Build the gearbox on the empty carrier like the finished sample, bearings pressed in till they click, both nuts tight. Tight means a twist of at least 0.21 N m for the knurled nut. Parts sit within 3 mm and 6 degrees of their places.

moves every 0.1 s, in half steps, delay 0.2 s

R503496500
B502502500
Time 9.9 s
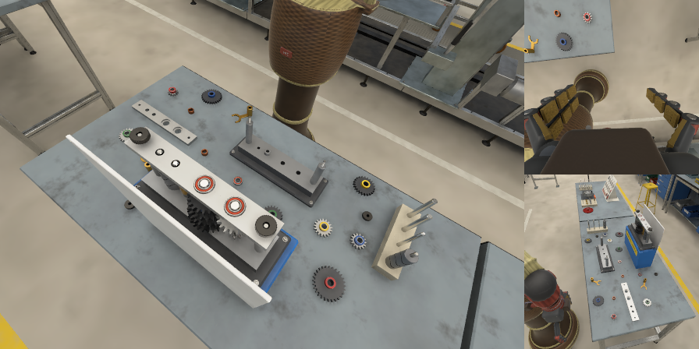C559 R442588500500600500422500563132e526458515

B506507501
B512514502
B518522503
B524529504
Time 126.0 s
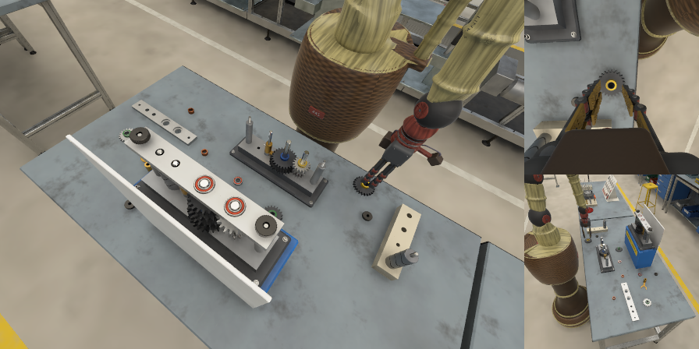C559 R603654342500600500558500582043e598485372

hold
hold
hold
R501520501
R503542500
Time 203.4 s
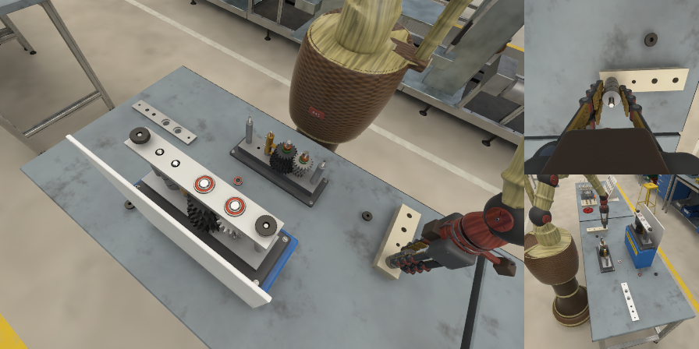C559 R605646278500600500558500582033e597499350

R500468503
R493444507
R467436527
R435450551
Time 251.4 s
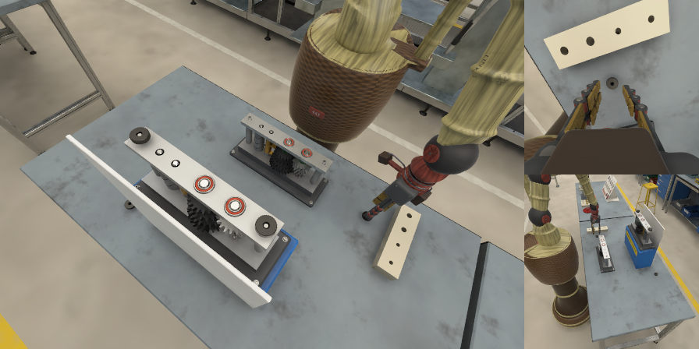C559 R599655314500600500423500436046e595492361

hold
R497496503
hold
hold
R500514500
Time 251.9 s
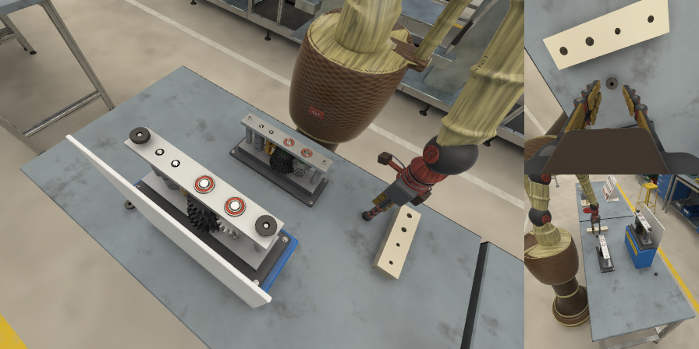C559 R599655314500600500423500436046e594492360

R500530500
R500538503
R500534500
R500528503
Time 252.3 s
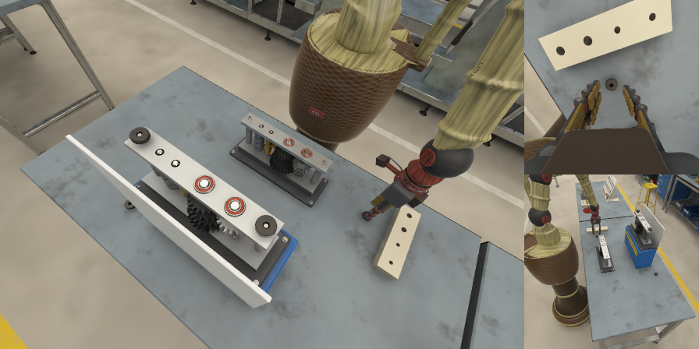C559 R599659314500600501423500437046e594495358

R500518503
R500506503
hold
hold
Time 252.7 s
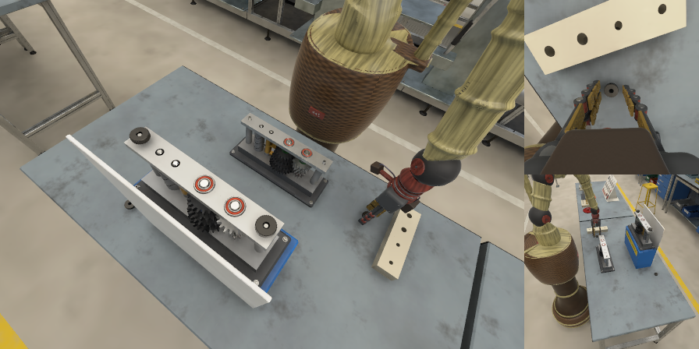C559 R599666313500600501423500437046e595500355

R499498501499498499460
R499498501499498499460
R500496503500500500460
hold
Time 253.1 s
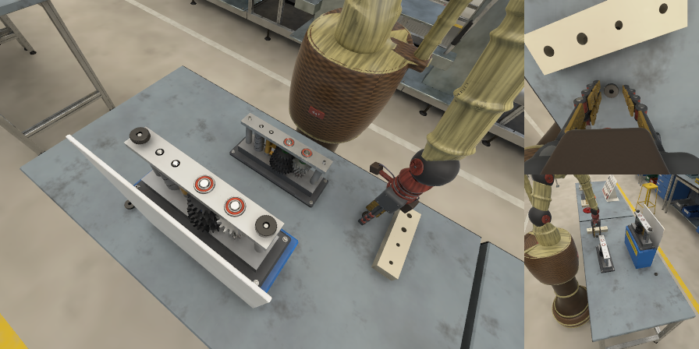C559 R599666313500600500423500436046e595500355

R500496503
R499498501500500500460
R499496501500500500461
R499496504
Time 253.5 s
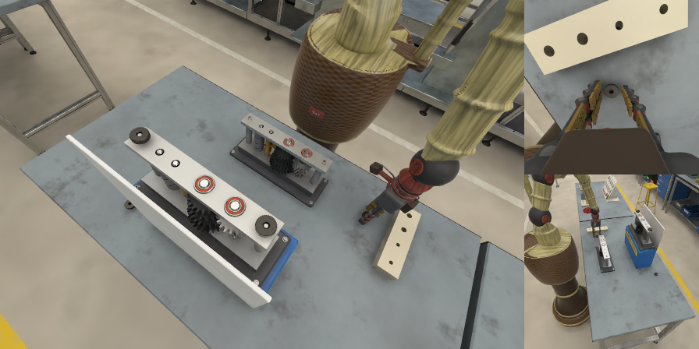C559 R599666313500600500423500436039e595500355

hold
hold
hold
hold
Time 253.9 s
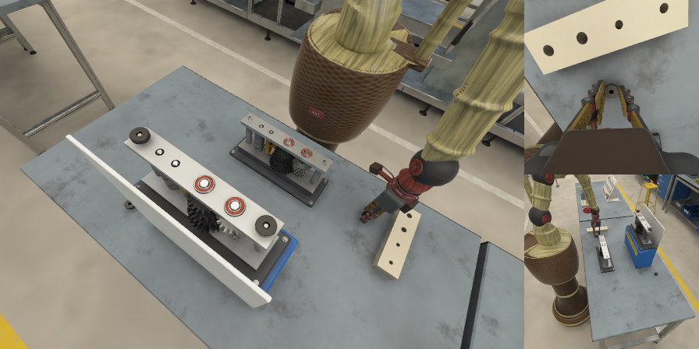C559 R599666313500600500423500436027e595501355

hold
R499470501499488501500
R496442504499472501500
R489418509500446500500
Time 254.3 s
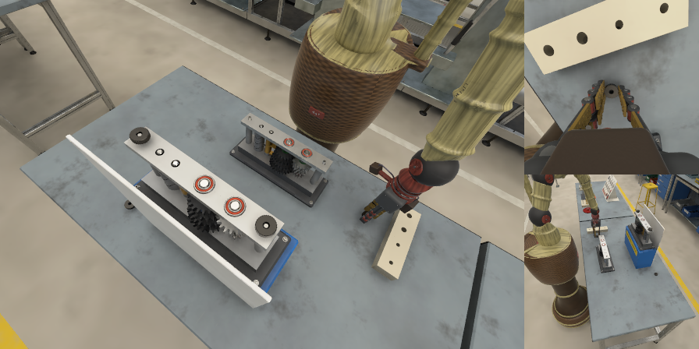C559 R599666313500600501424500435027e595501355

R478414521501426499500
R467414527500414500500
R458422535501412501500
R450430541501412501500
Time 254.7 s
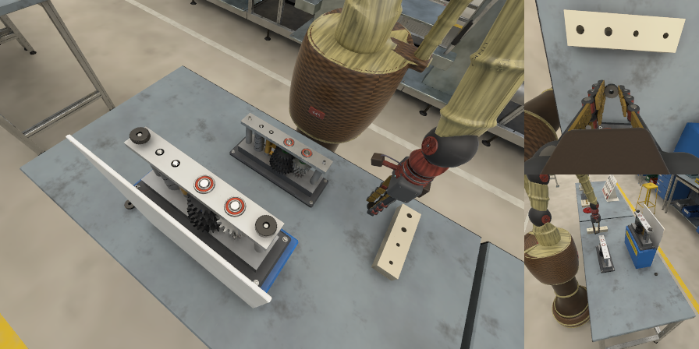C559 R596650316500600499458500409027e593489363

R441436547501412501500
R433440553501412501500
R429444557501412501500
R428448559501414501500
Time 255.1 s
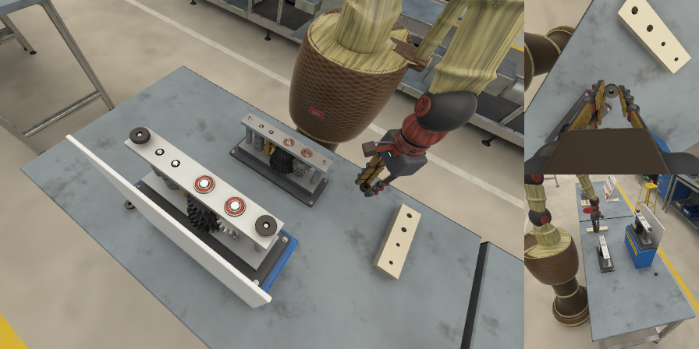C559 R585635324500600499521499402027e586476375

R431452556501418501500
R444460547501434501500
R459472533501454501500
R478484518503474503500
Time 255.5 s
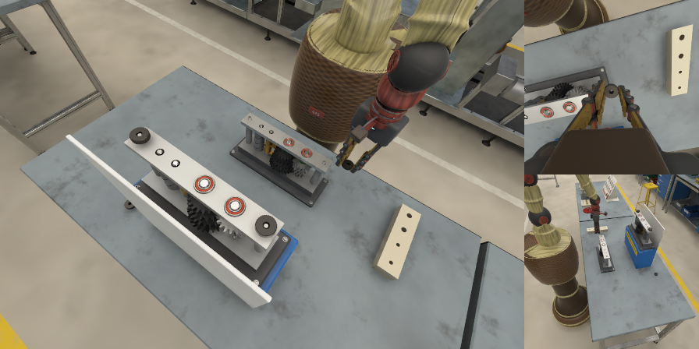C559 R570625335501600499573499432027e579467389

hold
hold
hold
hold
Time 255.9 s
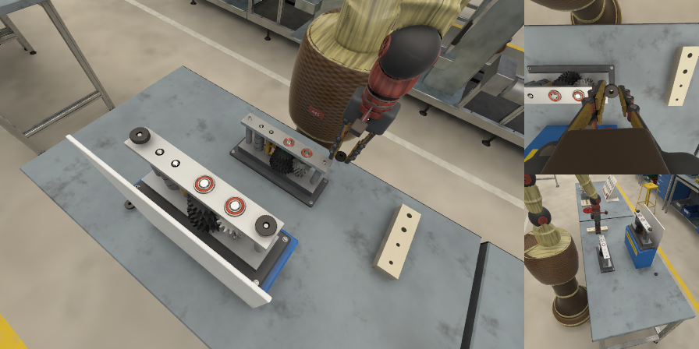C559 R566623338500600501583500445027e578465393

hold
R500496506
R500496506
R499496504
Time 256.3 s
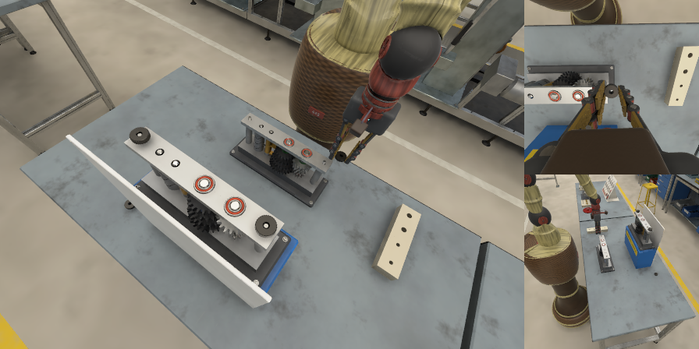C559 R566623338500600500583500445027e578465393

hold
hold
hold
R483498501
R467498500
